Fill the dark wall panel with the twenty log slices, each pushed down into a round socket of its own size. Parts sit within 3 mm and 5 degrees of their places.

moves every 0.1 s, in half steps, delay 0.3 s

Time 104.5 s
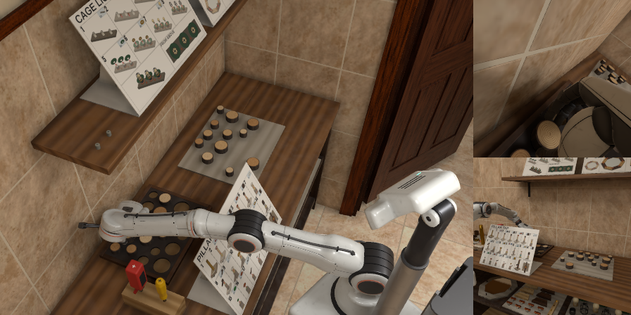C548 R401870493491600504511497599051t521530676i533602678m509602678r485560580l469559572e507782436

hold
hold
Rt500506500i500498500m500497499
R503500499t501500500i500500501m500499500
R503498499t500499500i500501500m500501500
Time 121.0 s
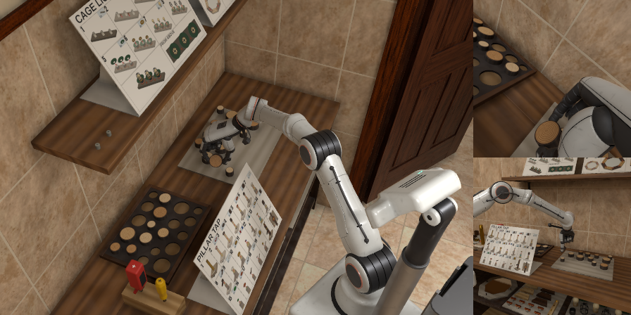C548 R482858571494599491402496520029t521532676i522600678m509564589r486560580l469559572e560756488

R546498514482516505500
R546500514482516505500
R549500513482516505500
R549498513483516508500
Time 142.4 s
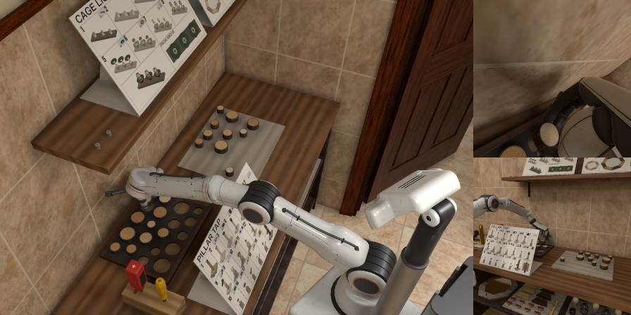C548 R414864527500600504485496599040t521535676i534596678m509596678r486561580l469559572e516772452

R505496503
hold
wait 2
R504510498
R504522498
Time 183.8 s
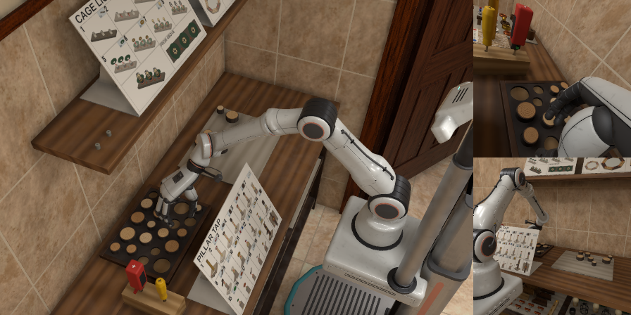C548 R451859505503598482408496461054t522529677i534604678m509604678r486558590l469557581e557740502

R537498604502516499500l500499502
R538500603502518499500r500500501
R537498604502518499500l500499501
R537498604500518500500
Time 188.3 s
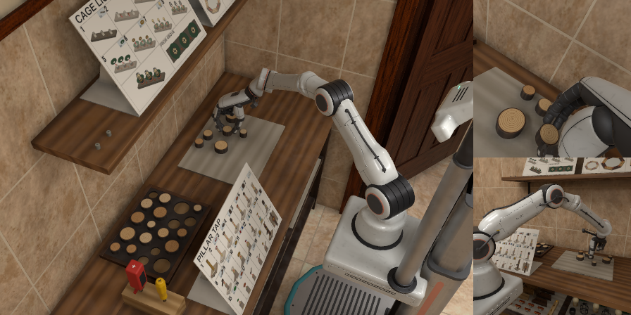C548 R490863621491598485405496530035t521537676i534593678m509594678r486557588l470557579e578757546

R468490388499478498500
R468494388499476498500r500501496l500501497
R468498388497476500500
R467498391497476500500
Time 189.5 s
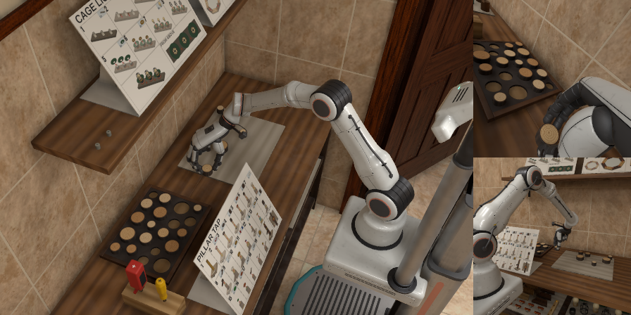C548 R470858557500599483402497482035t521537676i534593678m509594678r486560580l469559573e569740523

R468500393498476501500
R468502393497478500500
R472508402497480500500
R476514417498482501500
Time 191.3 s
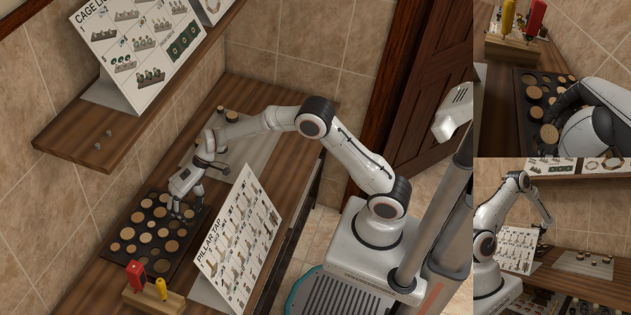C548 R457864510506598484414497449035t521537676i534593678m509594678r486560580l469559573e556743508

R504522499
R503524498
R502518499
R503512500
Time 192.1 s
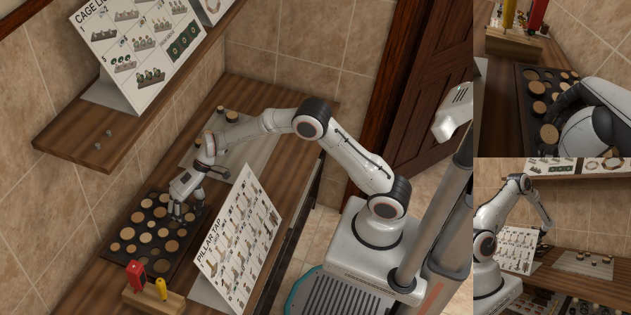C548 R457870510506598484414497449035t521537676i534593678m509594678r486560580l469559573e554746509

hold
Rt502510498i499495498m500496499r499501499
R503498500t501503500i500498500m500499500r500501500
Rt500499500i500501500m500501500r500499500
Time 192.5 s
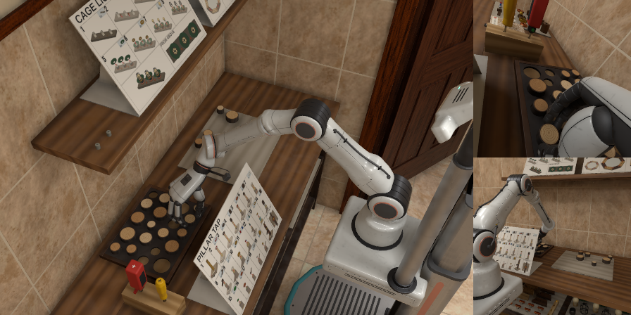C548 R457872510506598484414497449035t521537676i534593678m509594678r486560580l469560573e554746509

R503496500t500499500i500501500m500501500r500499500
Rt500498500i500502500m500502500
R503490500t500498500i500502500m500503500
R503470500501500502500t500497500i500503500m500504500
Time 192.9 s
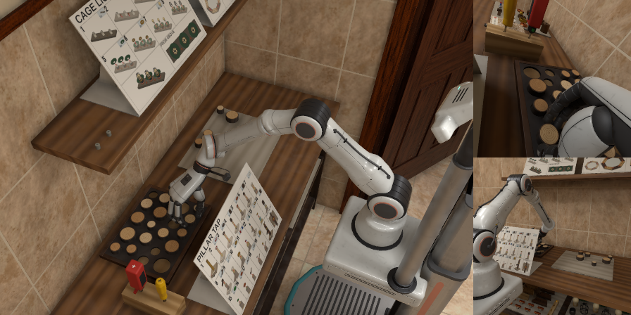C548 R457872510506598484414497449037t522536677i534594679m509595678r486560580l469560573e554746509

R502448503t500498500i500504500r500500502l500499502
R506446523501504502500t500500499r500499502l500500504
R513458547503508500500t500501500r500498508l500499505
R521472575503512500500l501497508
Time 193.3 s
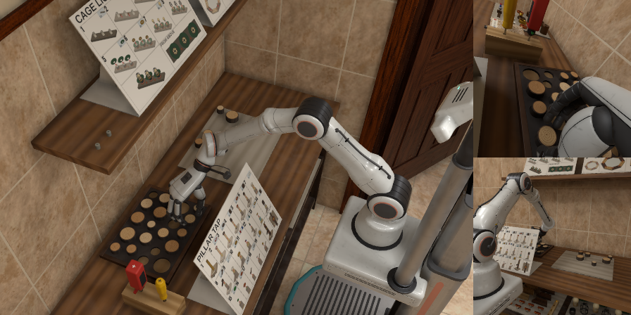C548 R457868510505599484414496449043t521533677i534597678m509598678r486560580l469559573e555745509

R526480596503516500500
R532490605503518500500r500500503l501499503
R537496604503520500500r500500503l501500502
R540498602504520502500r500500503l501500502
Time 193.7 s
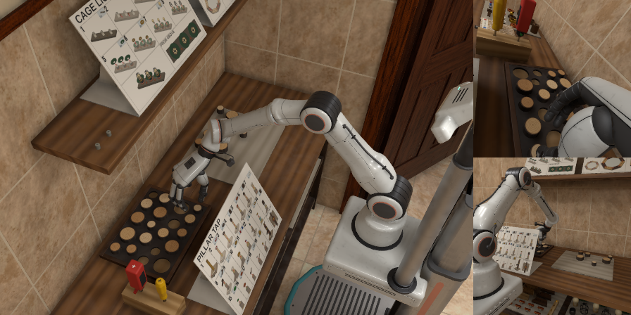C548 R460860522503599486411496455044t521534677i534599679m509599678r486557588l469557580e560740510

R542498600506522501500r500500503
R543498599506522501500r500500503l500499502
R545498598506524501500
R548500599504524499500
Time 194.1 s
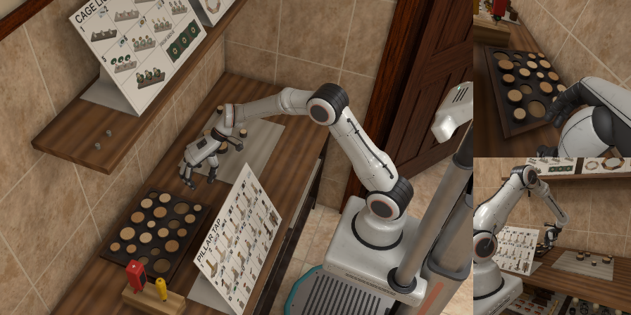C548 R468859548500599488404496471044t521534677i534599679m509599678r486557591l470556584e567738519

R550500595504524499500
R551498596507524500500
R551498594507526500500
R551498594506526498500
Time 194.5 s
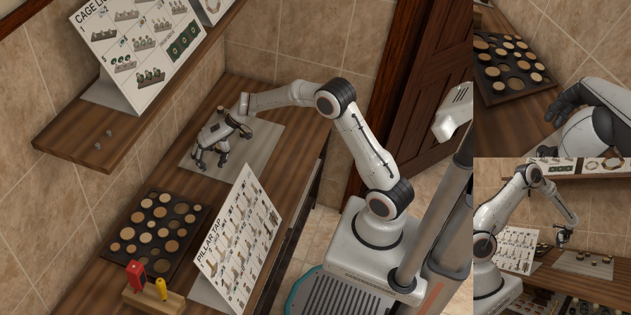C548 R477859567497599490401496487044t521534677i534599679m509599678r486557593l469555585e572738524

R553500592506524498500
R554498594506524498500
R553498592506526498500
R552500591506526498500
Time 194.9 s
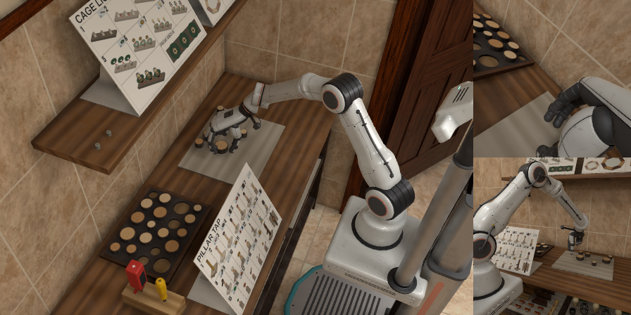C548 R490859591496600494400496508044t521534677i534599679m509599678r486557593l469555585e579738530

R552502591506524498500
R548510586506522498500
R539516573504520499500
R527522549504516499500
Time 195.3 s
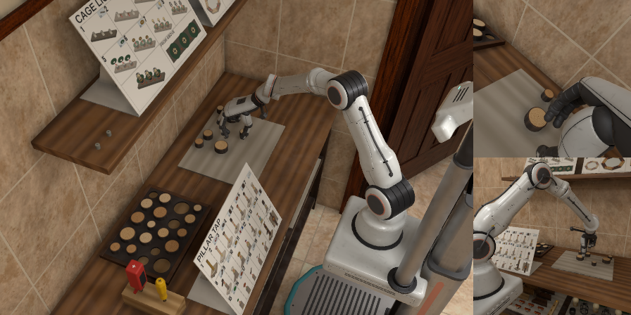C548 R500859609496600497403497525044t521534677i534599679m509599678r486557593l469555585e582739534

R515524528504510499500
R505516511
hold
hold
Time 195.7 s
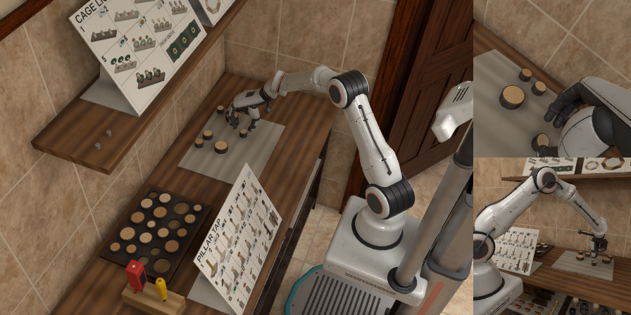C548 R507864624496600500407497538044t521534677i534599679m509599678r486557593l469555585e585743540

hold
hold
hold
R499498496
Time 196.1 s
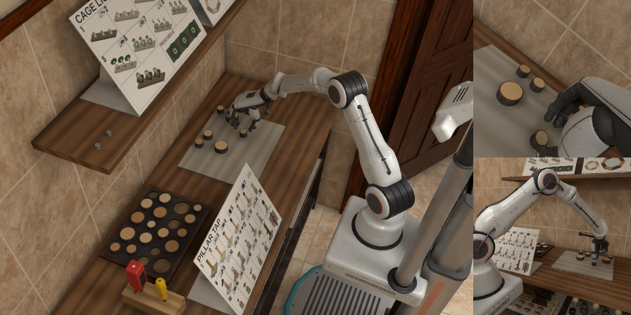C548 R508865625496600501408496538044t521534677i534599679m509599678r486557593l469555585e585745541

hold
R499498496
hold
hold
hold
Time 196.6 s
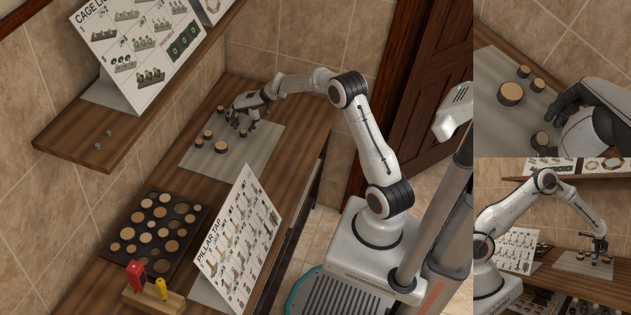C548 R507865624496600501408496538044t521534677i534599679m509599678r486557593l469555585e585744541

R503514498t500505500i500493500m500495500
R503530498
R503532498t500505500i500493500m500495500
R502520499t500505500i500493500m500495500
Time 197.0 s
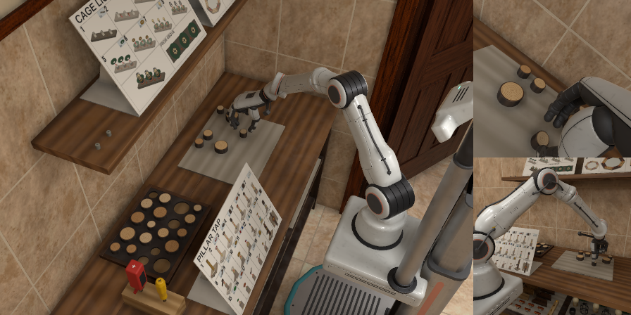C548 R507866624496600501408496538042t521535677i534598679m509598678r486557593l469555585e584745541

R502508499t500504500i500493500m500495500
Rt500504500i500493500m500495500
Rt499500500i500497499m500494500
Rt500503499i499497499m500499499
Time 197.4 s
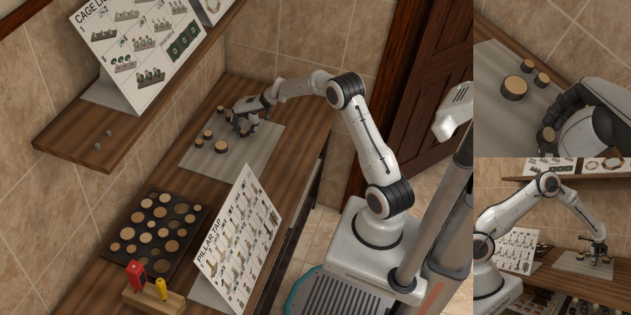C548 R508872624497600501408497538028t522541677i534588679m509591678r486557593l469555585e584747543

R500494497t501508498i499496498m500498498r500500498l501501498
R500472497t501514497i499494499m500497498r500500496l501501496
R499448496t501510498i499495499r500500496
R488442479500494500500t501510498r500500496l501501496
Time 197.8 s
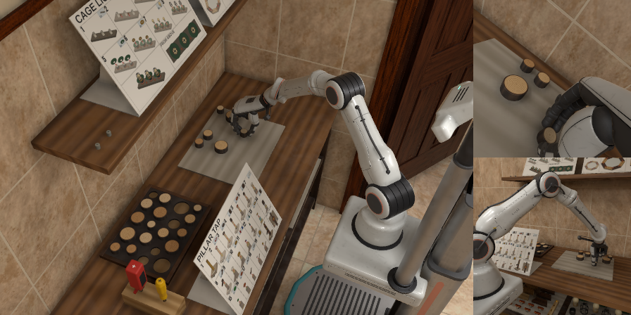C548 R508871624496600501408496538026t521540677i534586678m509589678r486557593l469555585e584747543

R474454457500486500500i499494498m500495498r500500496l501501496
R457468432502478499500t501511497i499493498r500500496
R446478413499476498500t501512497m500494498r500501496l500501497
R441488402499474498500t501513497r500501496l500501497
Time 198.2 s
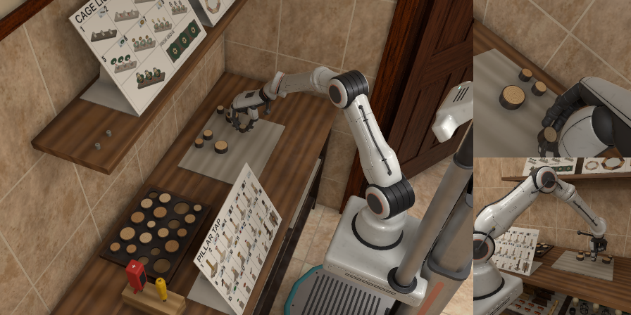C548 R506862621496600501407496535024t521542677i534586679m509590678r486557588l470557580e585743539

R439494403500474500500r499501496l500501497
R439498403498474501500r499501496l500501497
R441498402498474501500
R444498403498474501500t502512497r500502498l500501498
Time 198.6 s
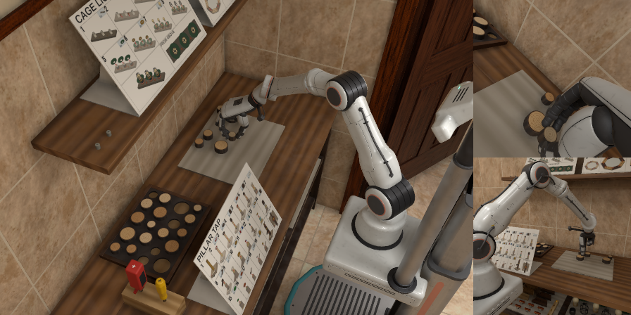C548 R492858600497600501401497515024t521542677i534586679m509589678r486558583l470558575e580738531

R444498403498474501500
R444498403498474501500
R444498403498474501500r499502499
R442498401498474501500
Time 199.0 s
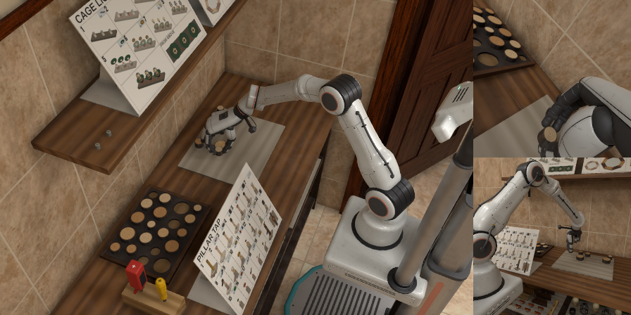C548 R479858579497600501400497495024t521542677i534586679m509589678r486560580l469559573e575737525

R444498403498474501500
R446498403498476501500
R448498399498476501500
R448498399498474501500
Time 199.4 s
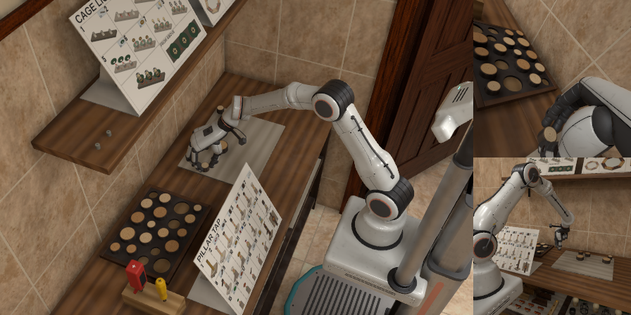C548 R468858561497600500402497478024t522542677i534586679m509589678r485561579l469560572e570737520

R448496402497474502500
R450498401498474501500
R451498400498476501500
R454496400498476501500
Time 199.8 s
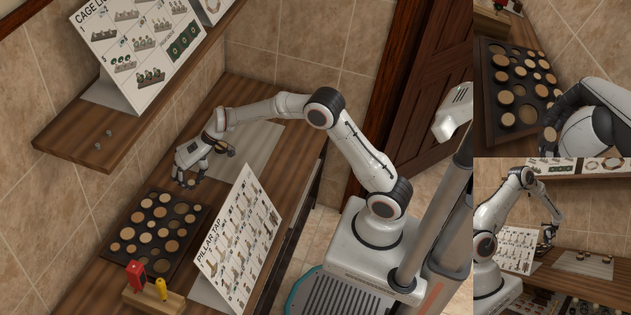C548 R456858539497600500409497460024t522542677i534586679m509589678r485561579l469560572e563739514

R454498400498476501500
R453498399498474501500
R456498399498474501500
R457498398497474502500
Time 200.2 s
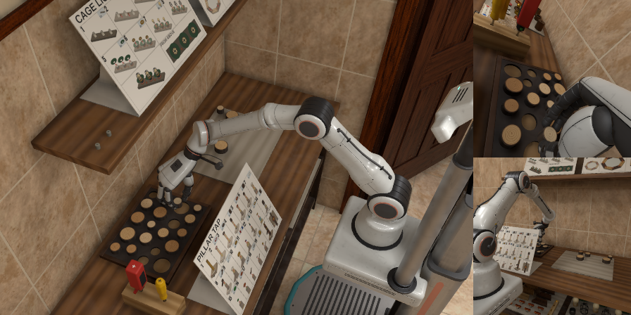C548 R445858516498600499418498443024t522542677i534586679m509589678r485561579l469560572e556743507

R458500400497476502500
R463508409498478501500
R468516420498480501500
R481524445498486504500
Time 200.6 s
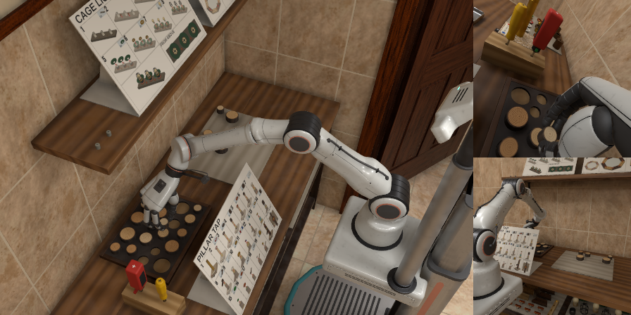C548 R433858491498600498433497426024t522542677i534586679m509589678r485561579l469560572e545753498

R491526470498490504500
R496514488
R500504497498498501500
hold
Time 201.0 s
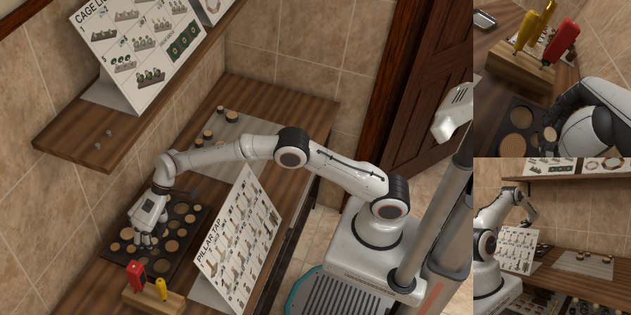C548 R428863478498600498442497419024t522542677i534586679m509589678r485561579l469560572e539761494

hold
hold
hold
R502498503
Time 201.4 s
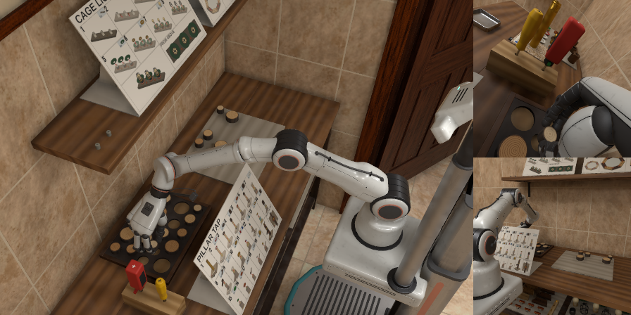C548 R428864477498600497443496418024t522542677i534586679m509589678r485561579l469560572e539762494

R503496505
hold
hold
hold
R504510499
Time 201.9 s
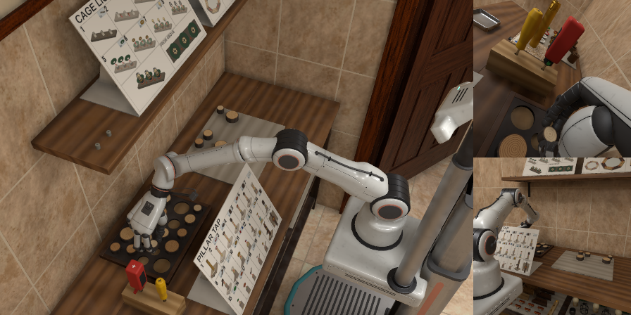C548 R428864478498600497443496418024t522542677i534586679m509589678r485561579l469560572e539762494

R506522498
R506524498
R504518499
R504514502
R503512500
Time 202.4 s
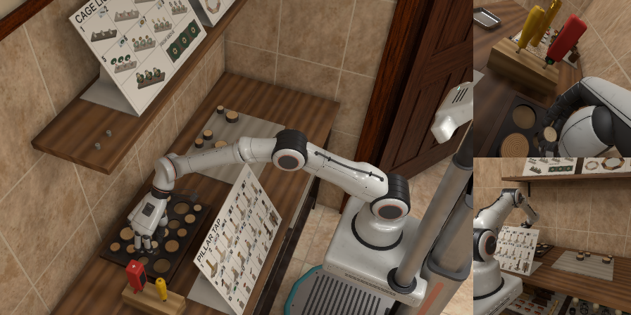C548 R428867478498600497443496418024t522542677i534586679m509589678r485561579l469560572e539763494

R503512500
R503512500
hold
hold
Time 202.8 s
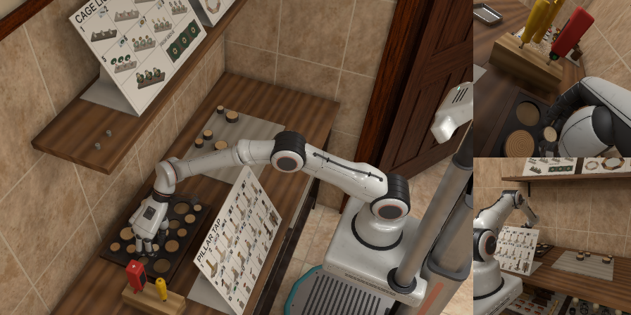C548 R429871477498600497443496418024t522542677i534586679m509589678r485561579l469560572e538765494

R503504500
hold
Rt501509497i499495498m500496498
R503502500t500503499i500498499m500499499
Rt500499500i500501500m500501500
R503498500t500499500i500502500m500501500
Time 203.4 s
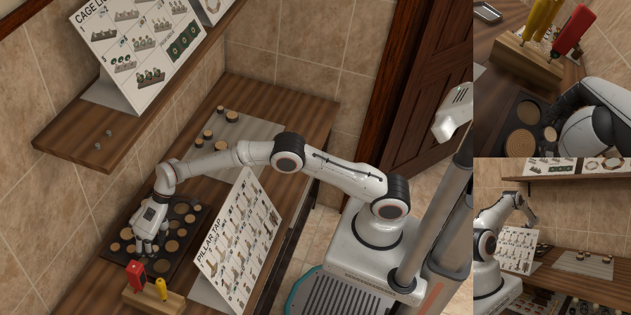C548 R429872477498600497443496418024t522542676i534586678m509590678r485561579l469560572e537765494

Rt500498500i500502500m500502500
R504496502t500497500i500502500m500502500
R504490502t500494500i500507500m500506500r500499502l500499502
R503470500500502500500t500492500i499510500m500507500l500500504
R503450505499504498500t500496500m500505500r500497508l500498505
R508444521499510498500r500498505l502497508
